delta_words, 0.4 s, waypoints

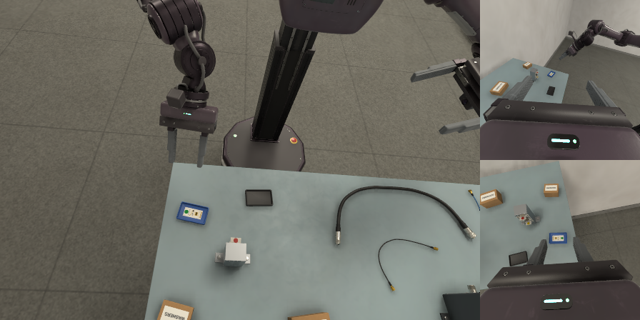R -68 494 280, -7 78 -62, -99 1 13, 52. L 399 315 330, -94 30 -15, -18 -9 98, 110. Camera 1542, 9 86 50, 99 -10 0

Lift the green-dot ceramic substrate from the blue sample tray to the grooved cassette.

R right 8 down 146 near 74 tipaway 9 cw 3 tipright 1 L right 0 tipaway 0
